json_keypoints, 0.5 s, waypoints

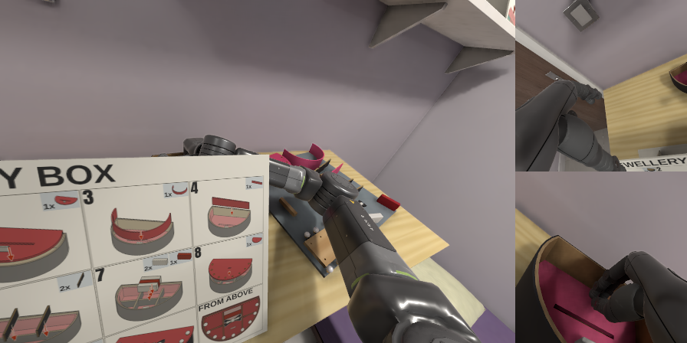R 677 -212 43, 37 -4 -93, 92 -11 37, 0, tips 15 42 124, 24 50 125, 6 50 125, -10 41 61, -21 40 55. L 510 84 405, 0 0 -100, -100 0 0, 96, tips 15 12 123, 23 -106 124, 6 -106 125, -10 -40 67, -21 -39 60. Base. Head -38 22. Camera 231 -59 388, 57 -57 -59, -59 -78 20
{"right": {"points": [632.7, -206.6, 154.4, 668.1, -210.4, 39.3, 686.5, -212.7, 46.8], "thumb": [15.0, 41.8, 124.0], "index": [23.5, 50.5, 125.2], "middle": [6.5, 50.3, 125.4], "ring": [-9.7, 40.9, 60.7], "little": [-21.3, 39.8, 54.9]}, "left": {"points": [510.4, 83.9, 525.5, 452.1, 83.9, 405.6, 568.1, 83.9, 405.3], "thumb": [15.1, 12.3, 123.0], "index": [23.2, -105.6, 124.3], "middle": [5.9, -106.2, 125.3], "ring": [-9.7, -39.8, 66.5], "little": [-21.0, -39.0, 59.9]}, "base": [0.0, 0.0, 0.000], "head": [-0.670, 0.387]}

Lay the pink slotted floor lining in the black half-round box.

{"right": {"points": [632.2, -207.0, 134.6, 667.4, -210.9, 19.5, 685.9, -213.1, 27.0], "thumb": [15.9, 53.4, 119.8], "index": [22.6, 44.7, 123.3], "middle": [5.5, 45.4, 122.5], "ring": [-9.7, 41.0, 59.7], "little": [-21.3, 40.8, 53.9]}, "left": {"points": [510.1, 83.9, 525.3, 452.0, 83.9, 405.4, 568.0, 83.9, 405.3], "thumb": [15.0, 12.0, 123.1], "index": [22.6, -105.7, 124.2], "middle": [5.5, -106.2, 125.3], "ring": [-9.8, -39.8, 66.3], "little": [-21.4, -39.2, 60.2]}}
